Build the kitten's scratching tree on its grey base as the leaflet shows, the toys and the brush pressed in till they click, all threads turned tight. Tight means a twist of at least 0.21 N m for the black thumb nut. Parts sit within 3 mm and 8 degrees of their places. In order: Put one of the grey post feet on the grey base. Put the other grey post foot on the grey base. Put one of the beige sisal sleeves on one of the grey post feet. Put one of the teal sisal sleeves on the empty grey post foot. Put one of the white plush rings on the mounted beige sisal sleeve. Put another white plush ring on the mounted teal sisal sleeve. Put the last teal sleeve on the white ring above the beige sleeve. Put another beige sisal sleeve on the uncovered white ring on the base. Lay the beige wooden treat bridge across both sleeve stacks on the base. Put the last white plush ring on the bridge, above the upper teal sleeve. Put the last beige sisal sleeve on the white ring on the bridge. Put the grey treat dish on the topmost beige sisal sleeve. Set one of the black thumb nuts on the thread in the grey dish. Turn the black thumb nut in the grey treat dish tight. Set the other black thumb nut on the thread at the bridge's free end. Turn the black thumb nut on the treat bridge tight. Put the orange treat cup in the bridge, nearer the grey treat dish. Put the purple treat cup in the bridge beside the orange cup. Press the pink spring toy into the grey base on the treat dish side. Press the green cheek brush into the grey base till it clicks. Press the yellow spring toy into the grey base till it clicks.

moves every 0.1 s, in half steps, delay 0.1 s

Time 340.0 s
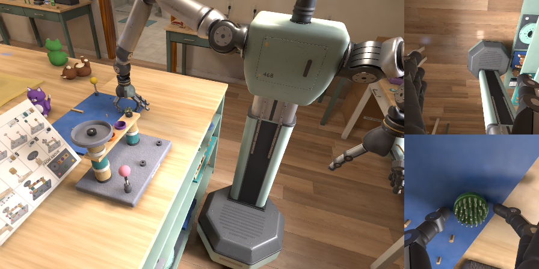C539 R418686524500600500597500526061t500460645i523603629m500538646r477599633e457546523 L616617363500600501405500532126t500576645i523426647m500426647r477426647e685528386

hold
Rm500500501
Rt500502500m500498501
Rt500505500m500495501
hold
Rt500505500m500495500
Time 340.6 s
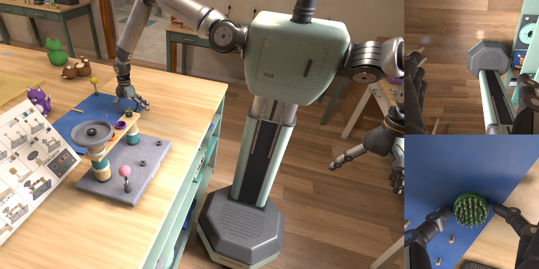C539 R418686524500600500597500526059t500461645i523603629m500538647r477599633e457547523 L616617363500600501405500532126t500576645i523426647m500426647r477426647e684528386

Rt500505500m500495500
Rt500505500m500495500
Rt500505500m500495500
Rt500506500m500495500
Rt500501500m500495500
Rm500495500
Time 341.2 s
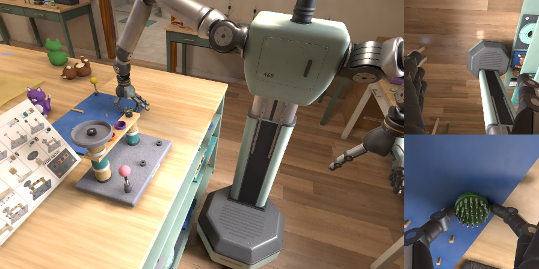C539 R418686524500600500597500526049t500468645i523603629m500534647r477599633e457547523 L616617363500600501405500532126t500576645i523426647m500426647r477426647e684528386

Rm500495500
Rm500495500
Rm500495500
Rm500495500
Rt500502499m500498499
Rt500511497i500498502m500485496r500502498
Rt500520494i500495504m500472491r500499501
Rt500525492i500494505m500465487r500496503
R504496501i500494505r500495504
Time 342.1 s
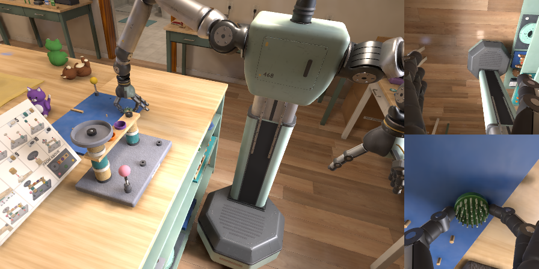C539 R418686524500600500597500526043t500469644i523600632m500530646r477597634e457547523 L616617363500600501405500532126t500576645i523426647m500426647r477426647e684528386

R504482503t500524492i500494505m500465487r500494504
R502462502i500494505r500494504
R505442497i500493505
R508428491r500494504
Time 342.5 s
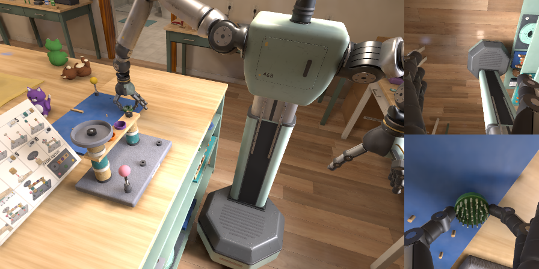C539 R418681524500600500597500526043t500470644i523593637m500530646r477590639e458544523 L616617363500600501405500532126t500576645i523426647m500426647r477426647e685528386

R510412480
R516402464i500497502r500495503
R520400451
R526408444e546438493
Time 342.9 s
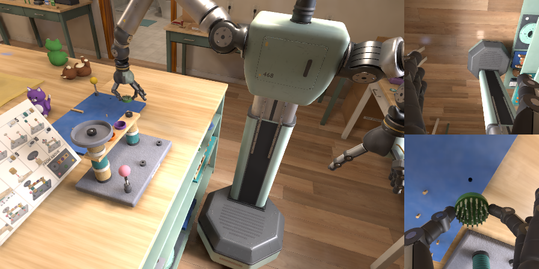C539 R421662518499600500597501526043t500470644i523588640m500530646r477585642e466530523 L616617363500600501405500532126t500576645i523426647m500426647r477426647e685528386

R528418436
R529422429500502500500
R533428421r500499500
R534438417
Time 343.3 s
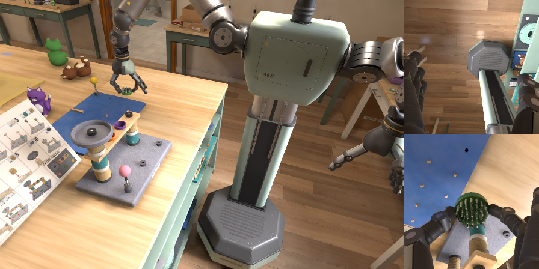C539 R426644503499600501597501525043t500470644i523587641m500530646r477584643e476517521 L616617363500600501405500532126t500576645i523426647m500426647r477426647e684528386

R535448411498500498500e517490508
R538458408r500497501e501518533
R538468406e482540537
R539478402r500496502e463550523
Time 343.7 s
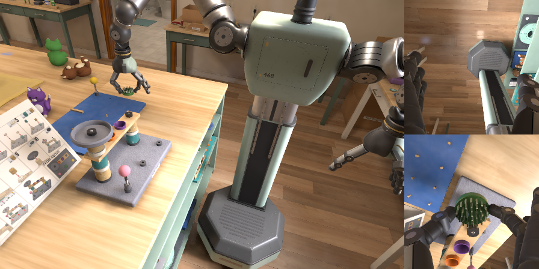C539 R434634483500600500597500525043t500470644i523587641m500530646r477581644e480514522 L616617363500600501405500532126t500576645i523426647m500426647r477426647e684528386

R539490400500502500500e450542494
R537500400
R539514400
R539524400
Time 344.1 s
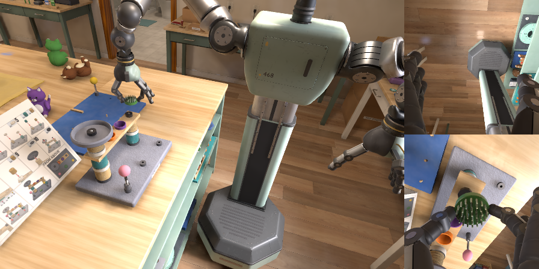C539 R442633461499600501597500524043t500470644i523587641m500530646r477578645e471522522 L616617363500600501405500532126t500576645i523426647m500426647r477426647e684528386

R541536404e440534426
R537546410e444538419
R533554421e447546421
R530560427e453550421
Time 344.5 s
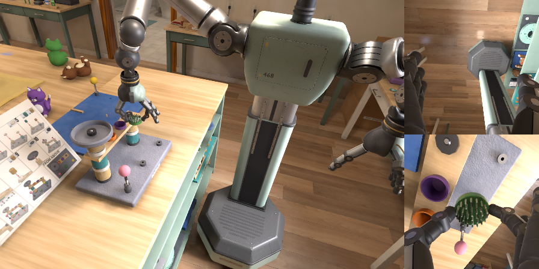C539 R449642440500600501597500524043t500470644i523587641m500530646r477578645e458530506 L616617363500600501405500532126t500576645i523426647m500426647r477426647e685528386

R526568434498502500500e462546418
R523572441
R521578447
R518586455
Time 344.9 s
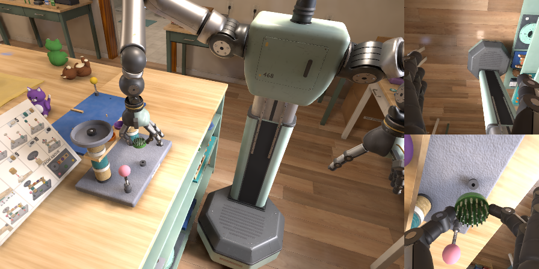C539 R454657426500600501597500523043t500470644i523587641m500530646r477578645e450540488 L616617363500600501405500532126t500576645i523426647m500426647r477426647e685528386

R515584468
R510568482
R504540493
R502514500
